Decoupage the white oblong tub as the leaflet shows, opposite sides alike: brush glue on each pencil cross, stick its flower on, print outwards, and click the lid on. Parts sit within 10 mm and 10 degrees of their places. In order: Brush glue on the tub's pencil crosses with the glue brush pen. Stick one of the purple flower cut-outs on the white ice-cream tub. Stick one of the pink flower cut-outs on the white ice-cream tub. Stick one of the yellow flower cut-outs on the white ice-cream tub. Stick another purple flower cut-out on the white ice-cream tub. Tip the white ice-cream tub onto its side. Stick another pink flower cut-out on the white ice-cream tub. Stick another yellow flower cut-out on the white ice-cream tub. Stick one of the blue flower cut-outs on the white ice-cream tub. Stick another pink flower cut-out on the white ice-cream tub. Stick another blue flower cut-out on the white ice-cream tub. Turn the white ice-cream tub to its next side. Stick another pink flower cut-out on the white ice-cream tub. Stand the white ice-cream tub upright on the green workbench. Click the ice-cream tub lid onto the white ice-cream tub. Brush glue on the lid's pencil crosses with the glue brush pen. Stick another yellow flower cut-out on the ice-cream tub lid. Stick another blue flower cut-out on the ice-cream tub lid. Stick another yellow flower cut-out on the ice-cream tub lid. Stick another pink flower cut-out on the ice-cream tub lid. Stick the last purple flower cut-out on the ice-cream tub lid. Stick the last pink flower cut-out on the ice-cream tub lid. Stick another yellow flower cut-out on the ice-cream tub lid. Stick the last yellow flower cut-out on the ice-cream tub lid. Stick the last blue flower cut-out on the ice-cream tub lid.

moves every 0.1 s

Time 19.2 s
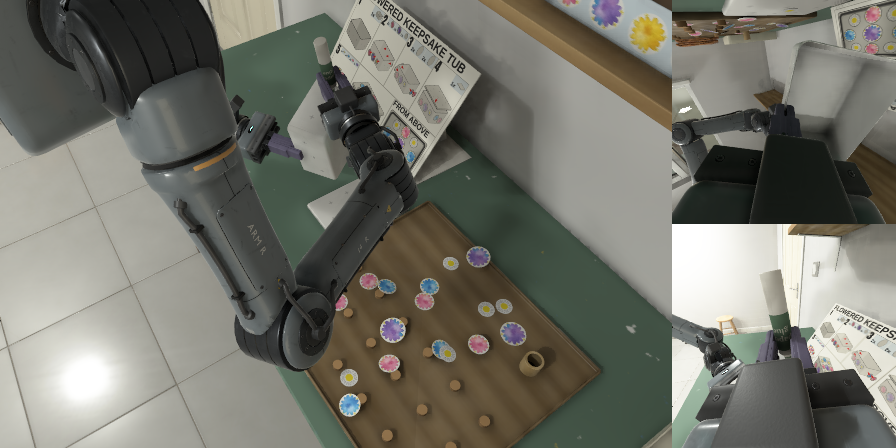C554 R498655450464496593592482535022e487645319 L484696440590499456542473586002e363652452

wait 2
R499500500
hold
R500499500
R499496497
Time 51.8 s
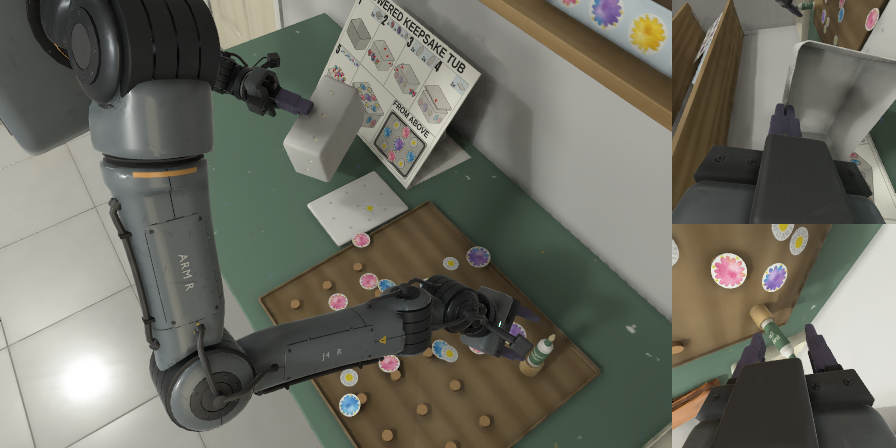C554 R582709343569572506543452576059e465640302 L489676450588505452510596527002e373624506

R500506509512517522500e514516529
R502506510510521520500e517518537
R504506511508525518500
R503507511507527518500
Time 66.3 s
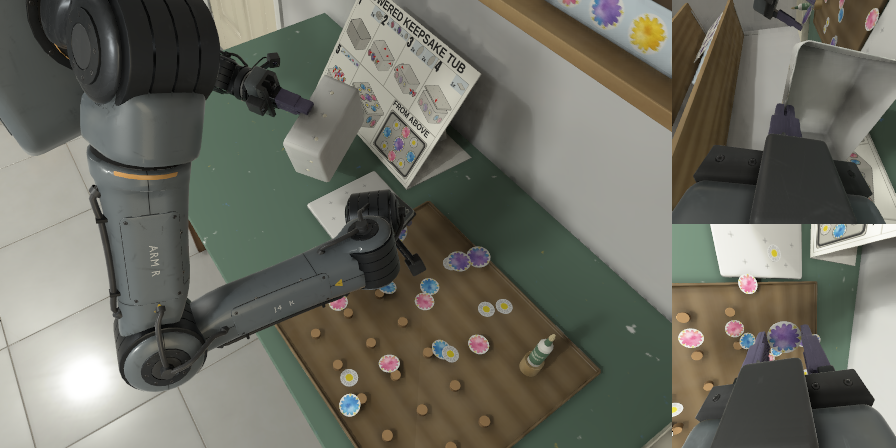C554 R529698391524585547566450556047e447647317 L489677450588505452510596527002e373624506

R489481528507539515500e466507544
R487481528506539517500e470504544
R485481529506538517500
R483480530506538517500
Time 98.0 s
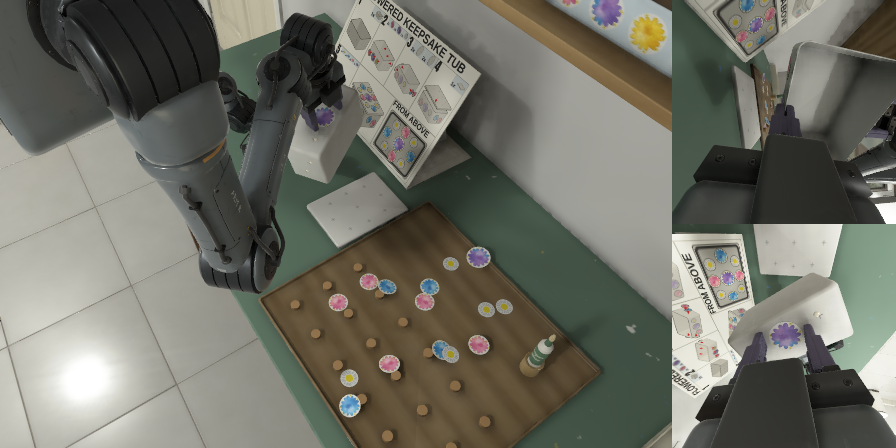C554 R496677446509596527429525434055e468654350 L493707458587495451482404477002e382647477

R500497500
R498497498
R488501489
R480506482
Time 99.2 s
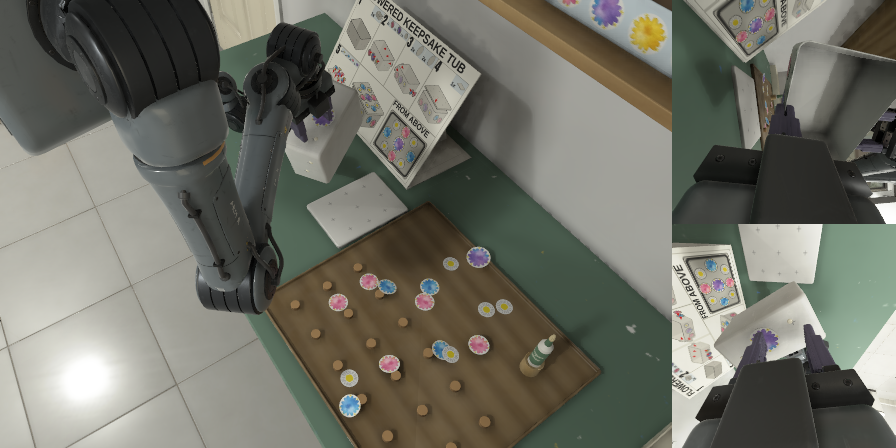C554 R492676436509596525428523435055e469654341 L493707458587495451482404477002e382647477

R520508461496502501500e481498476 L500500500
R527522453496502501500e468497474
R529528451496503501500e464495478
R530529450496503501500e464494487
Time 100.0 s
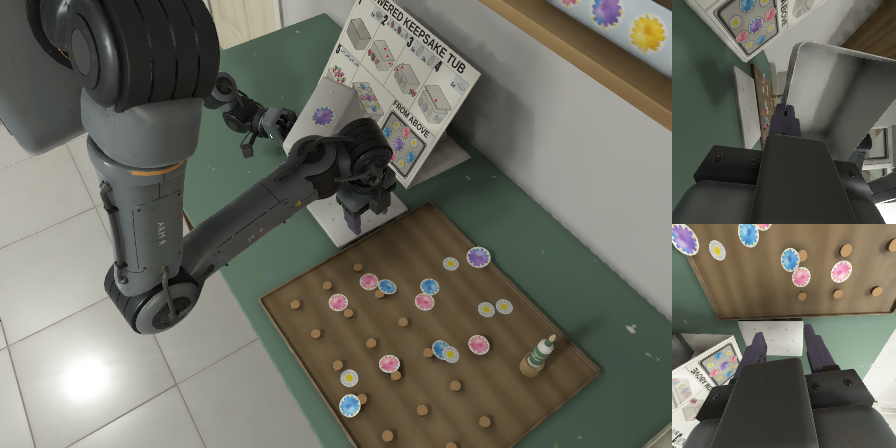C554 R516695396506599513423513438055e442651335 L493707458587495451482404477002e382647477

R540522453496503501500
R542519455496503502500
R544517457496503502500
R546516457497503501500
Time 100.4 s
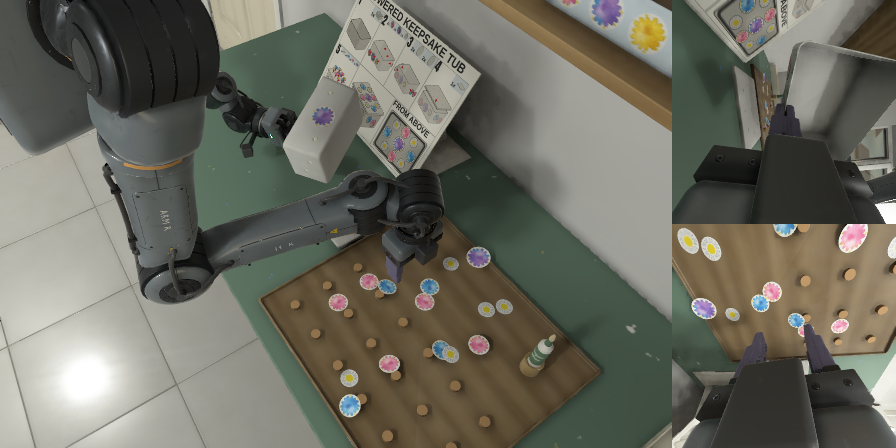C554 R537705373503600507420507441055e446653346 L493707458587495451482404477002e382647477

R548514459497503501500
R549512460496503501500
R550511460496503501500
R547513462497503501500
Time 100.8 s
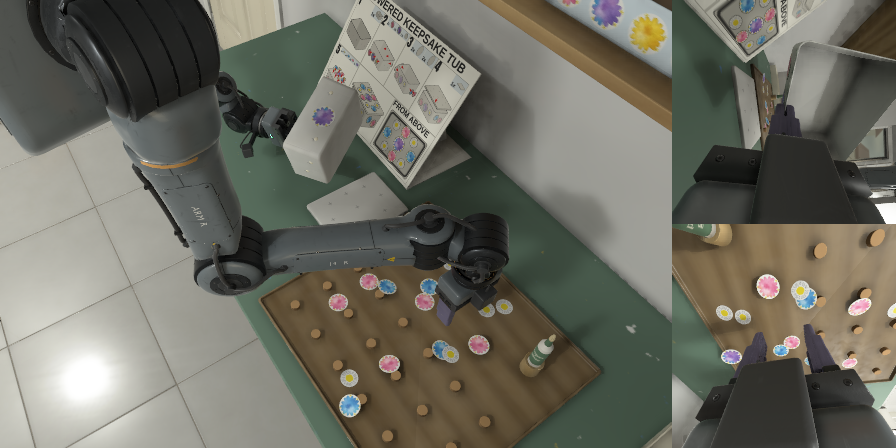C554 R558711355501600502417502444055e465654350 L493707458587495451482404477002e382647477

R536517471498502501500
R523520482498502501500
R511513492499501500500
R504504498
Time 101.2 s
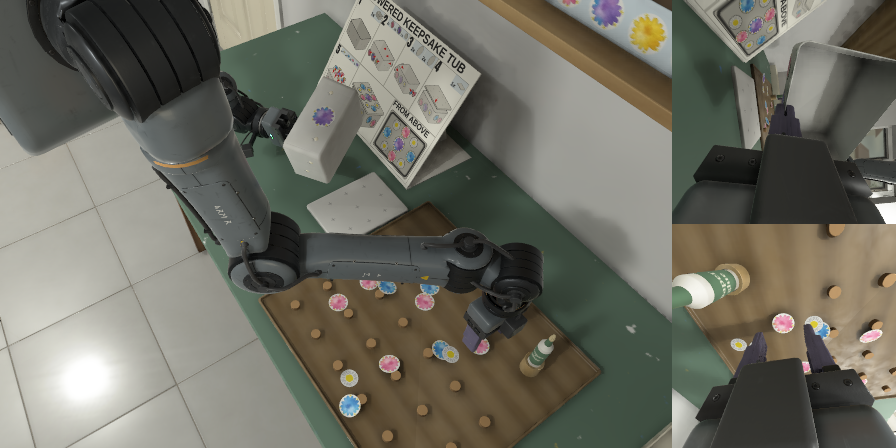C554 R567718347500600500416500446055e477653350 L493707458587495451482404477002e382647477

hold
hold
hold
hold
R500510500500500500493
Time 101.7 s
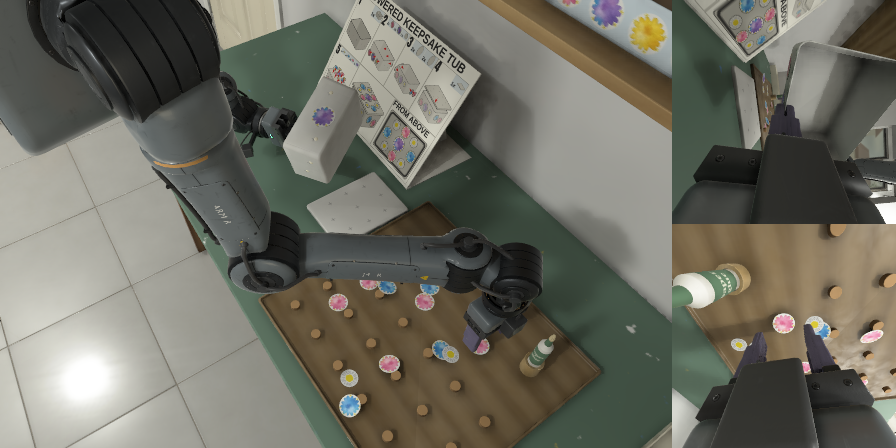C554 R567718347500600500416500446055e477653350 L493707458587495451482404477002e382647477

R500519500
R500520501
R500516500
R500513500
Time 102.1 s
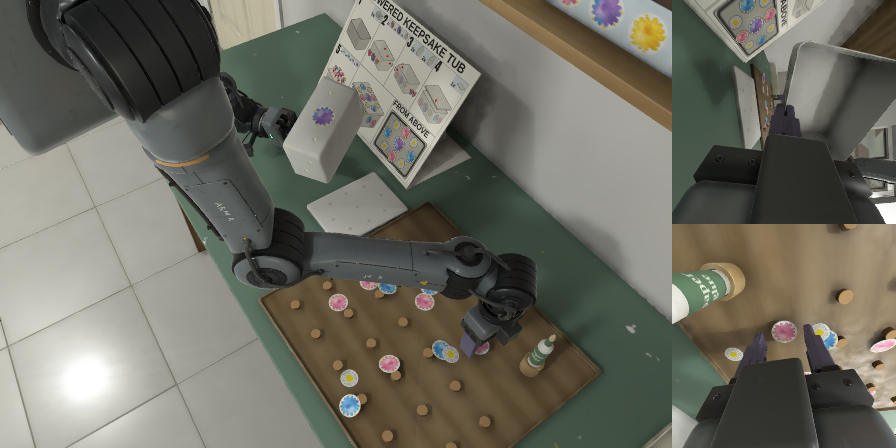C554 R567725348500600500416500446055e479653352 L493707458587495451482404477002e382647477

R500510500
hold
hold
hold
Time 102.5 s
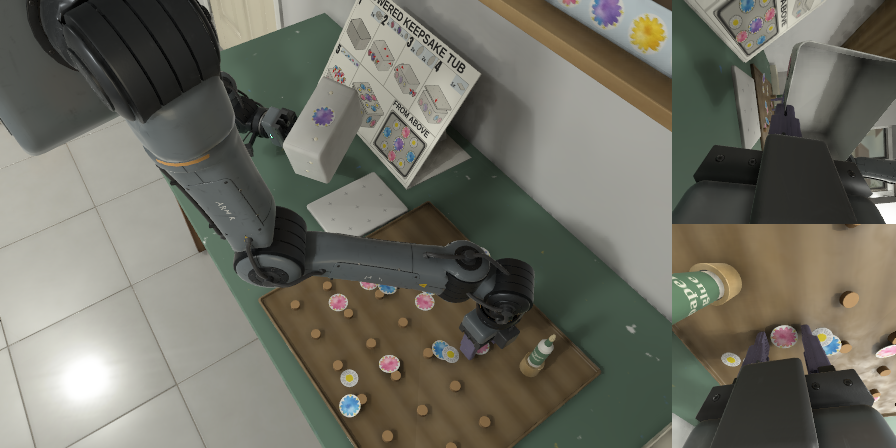C554 R567728348500600500416500446048e479653352 L493707458587495451482404477002e382647477

hold
R500500500500500500486
hold
hold
hold
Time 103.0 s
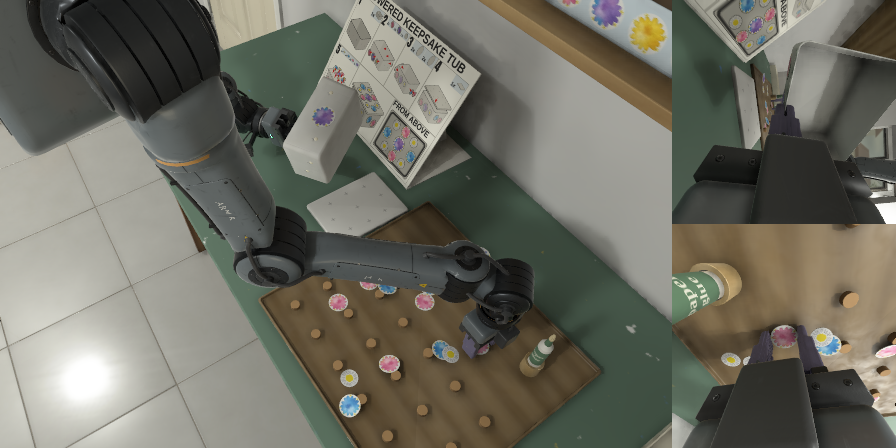C554 R567728348500600500416500446037e479653352 L493707458587495451482404477002e382647477

hold
hold
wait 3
R500491500
R499480502
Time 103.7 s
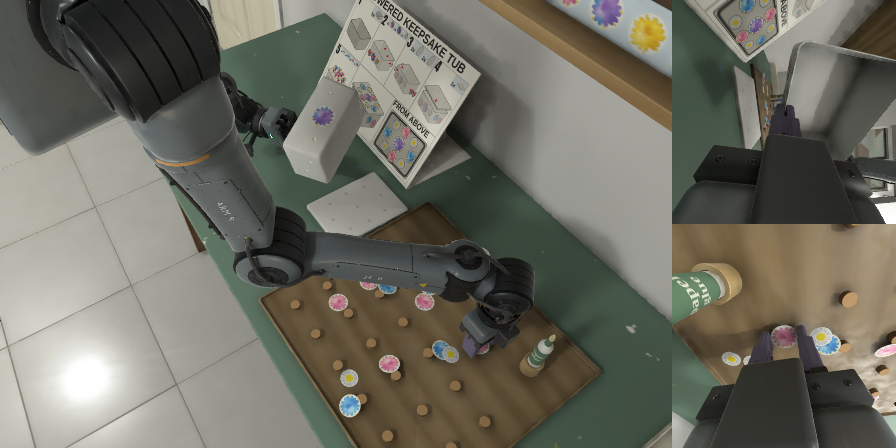C554 R567728348500600500416500446037e479653352 L493707458587495451482404477002e382647477

R491473510501500500500
R480472519502501500500
R469475529503501500500
R461478537504501500500
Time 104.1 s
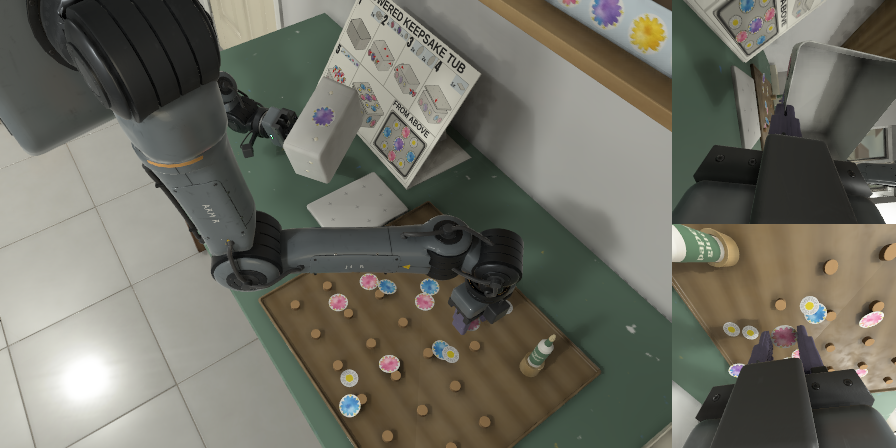C554 R561716353501600502415502447037e469654351 L493707458587495451482404477002e382647477

R458479541504502500500
R458479541504502499500
R459479541504502499500
R460478541505502500500
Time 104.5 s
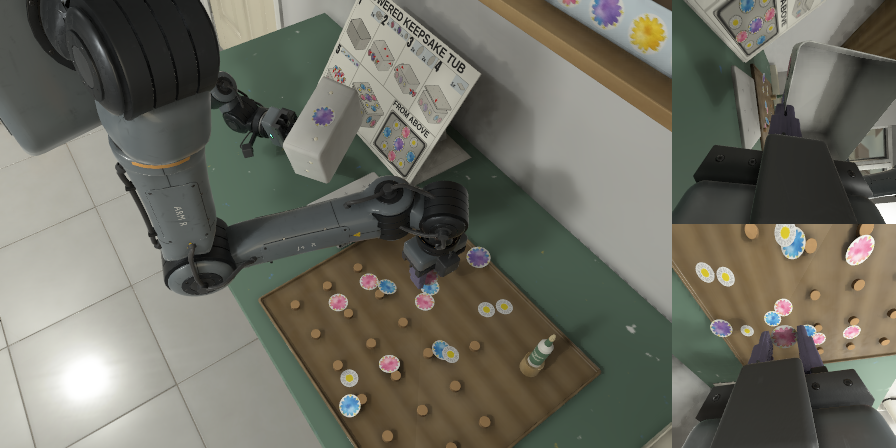C554 R541705374503600508414507450037e452654349 L493707458587495451482404477002e382647477

R460477541505501500500e473496491
R461476541504501500500e478496486
R462475542504502500500e487496481
R463474542505503499500e496497477
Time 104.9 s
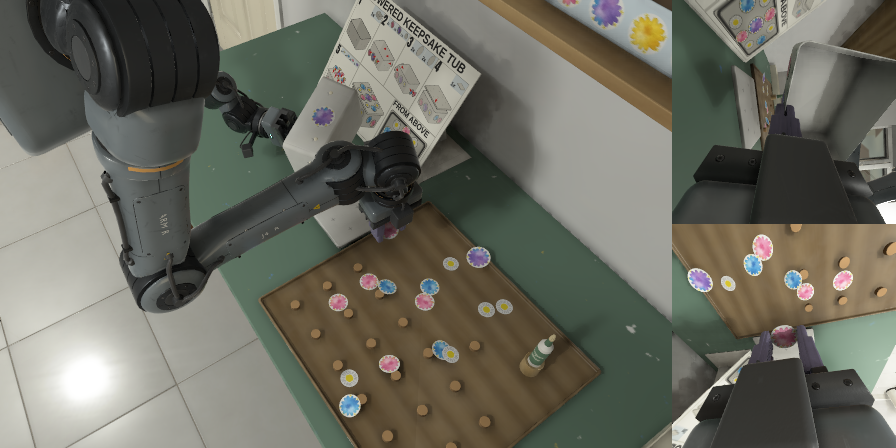C554 R523694392504599514413511452037e443652342 L493707458587495451482404477002e382647477

R464473542505503499500e506498476
R464472542504502500500
R465472542504502500500
R465472542505503500500
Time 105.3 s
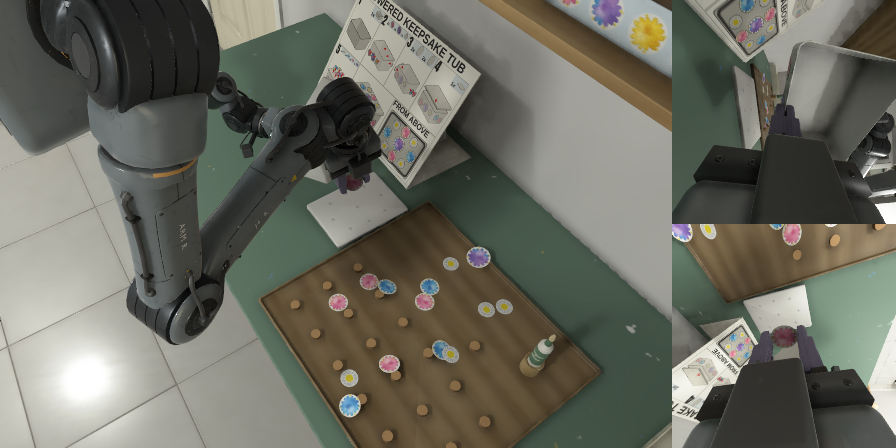C554 R507682410507598520411515457037e451652331 L493707458587495451482404477002e382647477

R466471542505503500500
R467473541504502499500
R474482536503502499500
R481493527502501500500
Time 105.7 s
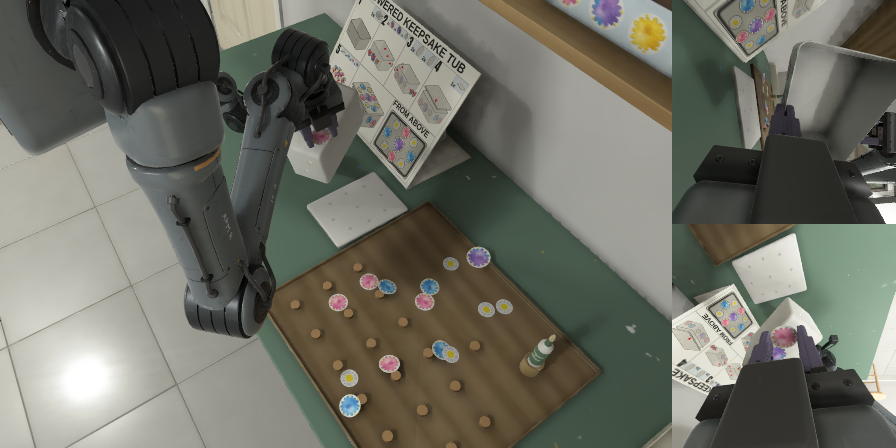C554 R494671427510596525410519461037e468653333 L493707458587495451482404477002e382647477

R489498515
R496500505501500500500
hold
hold
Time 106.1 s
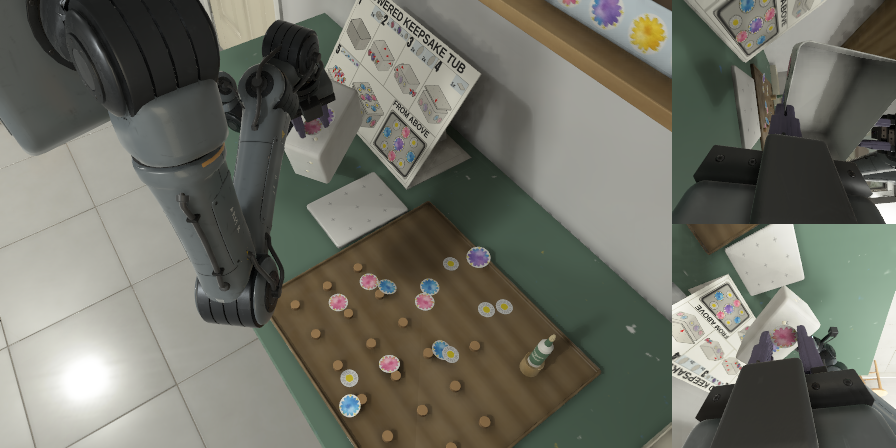C554 R491670431509596527410519462037e470653336 L493707458587495451482404477002e382647477

R502512504
R503524508
R503523507
R502516505
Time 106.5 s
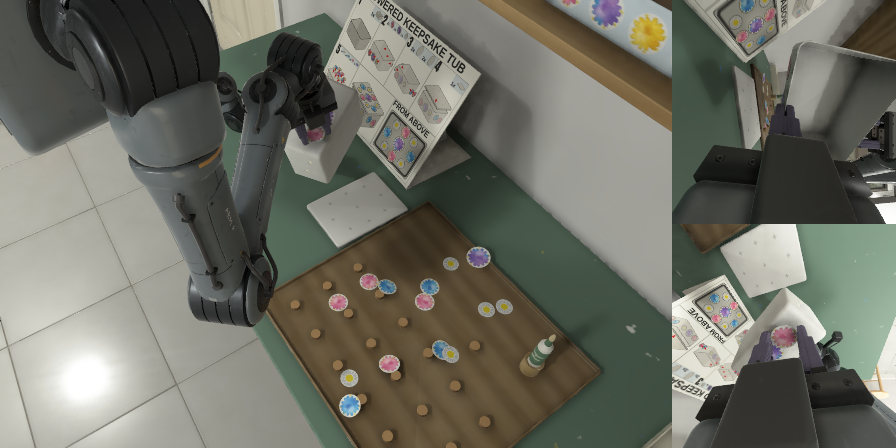C554 R492678434509596526410519462037e467653337 L493707458587495451482404477002e382647477

R501508502
hold
R500500500
hold
R500500500500500500514
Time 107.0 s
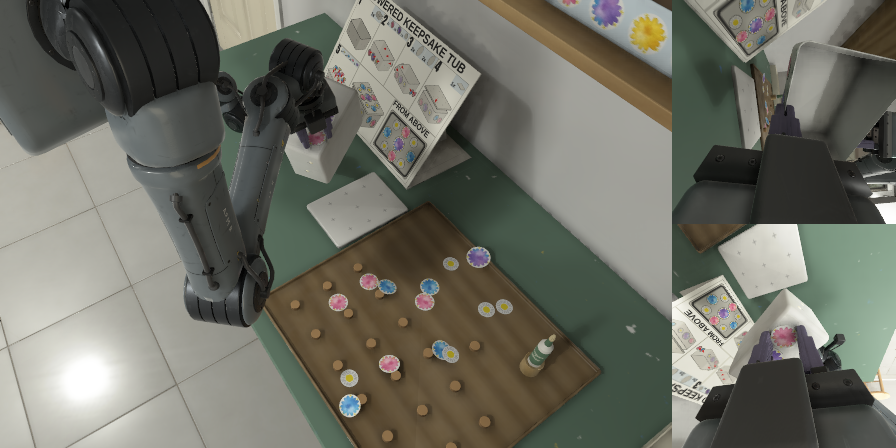C554 R492680434509596527410519462037e466653337 L493707458587495451482404477002e382647477

R500500500500500500508
hold
hold
hold
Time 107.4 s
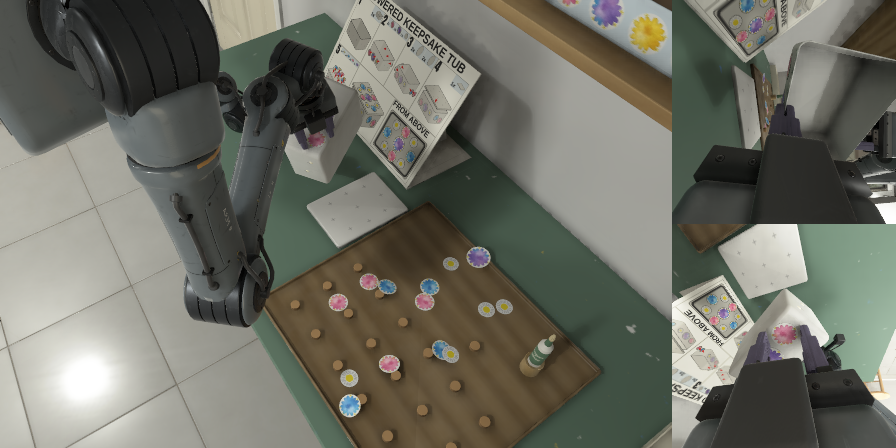C554 R492680434509596526410519462045e466653336 L493707458587495451482404477002e382647477

R500498499
R498496498
R488499494
R479504490
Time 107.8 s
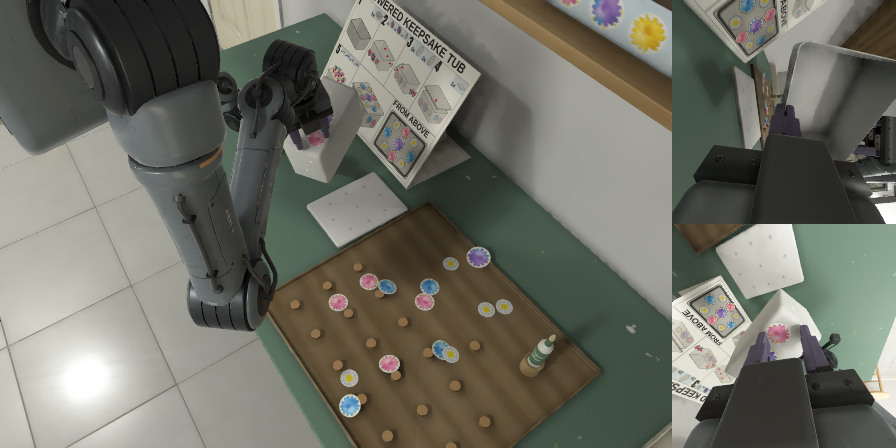C554 R488680433509596526410519462045e467653334 L493707458587495451482404477002e382647477

R485507493
R496507500
R500505502
R499501501
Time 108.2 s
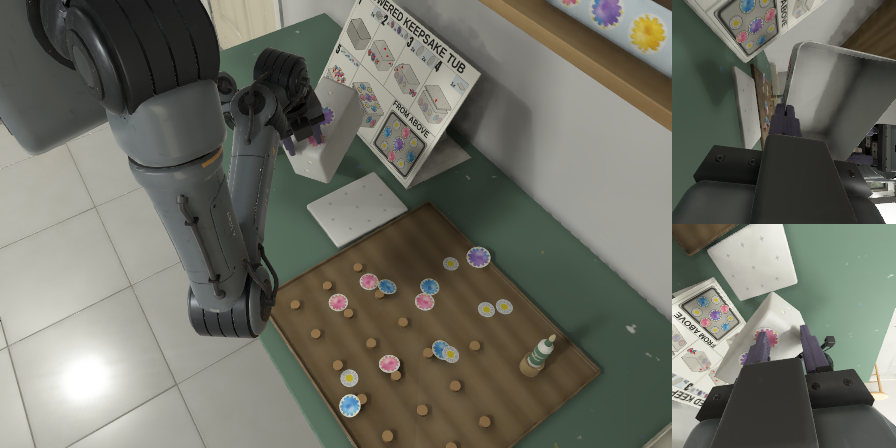C554 R486682432509596527410519462045e468652331 L493707458587495451482404477002e382647477

R499496498
R501491496
R510489489499497499500
R521493482497493498500
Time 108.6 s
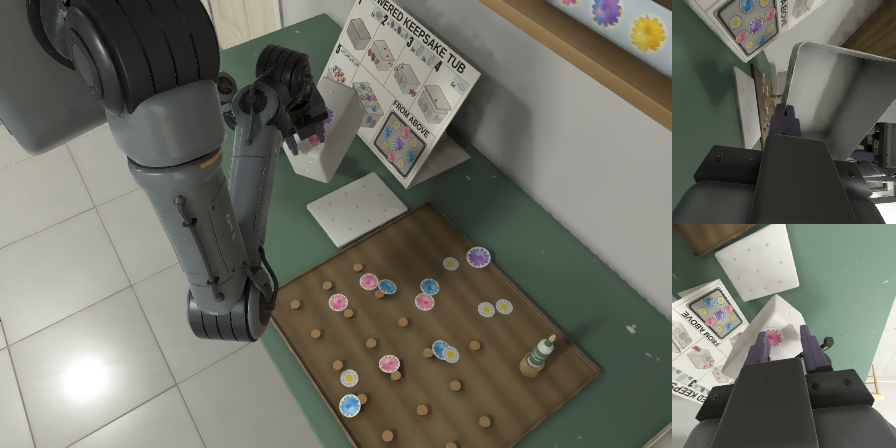C554 R489678428510596526411520459045e468652330 L493707458587495451482404477002e382647477

R533506478496492498500
R543519475496492497500
R548526473496491497500
R549527473496491497500
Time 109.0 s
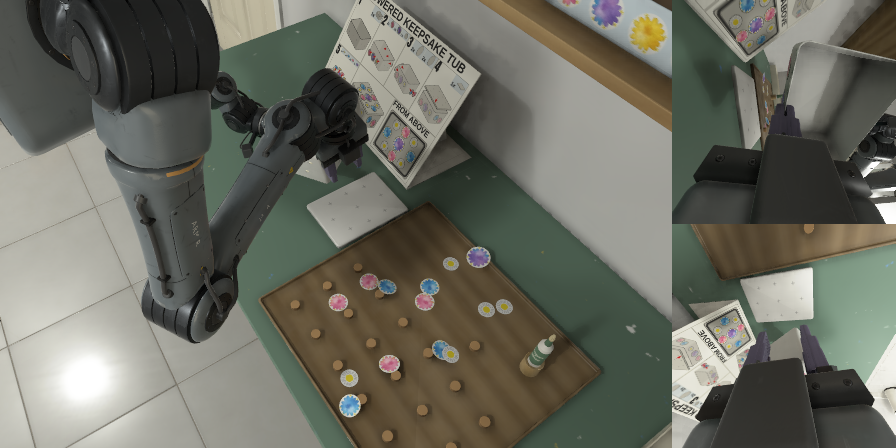C554 R508687417509597521418520446045e454652332 L493707458587495451482404477002e382647477

R550527474496491497500
R551527475495491497500
R551527476494491498500
R551527477493490501500
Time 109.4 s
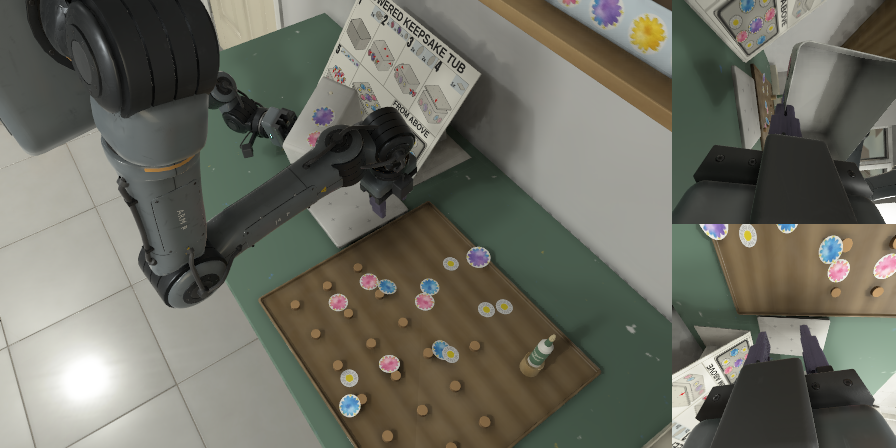C554 R527698407509598516426518435045e449654345 L493707458587495451482404477002e382647477

R550527479493490503500
R551526480493490503500
R551526480492490502500
R548526481492491502500
